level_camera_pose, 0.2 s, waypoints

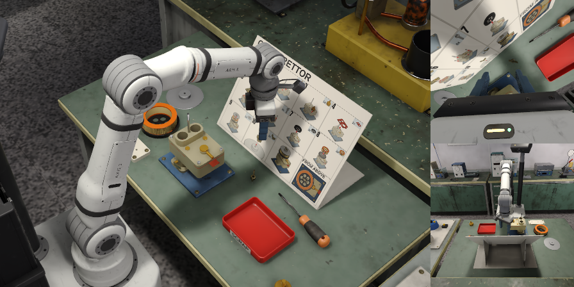R 119 1129 1109, 0 100 -1, 7 -1 -100, 56. Base. Camera 1292, 0 73 68, 100 0 0
R530782527500600499507499400056 B500500500

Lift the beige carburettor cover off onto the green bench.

R516781532499600499525499403056
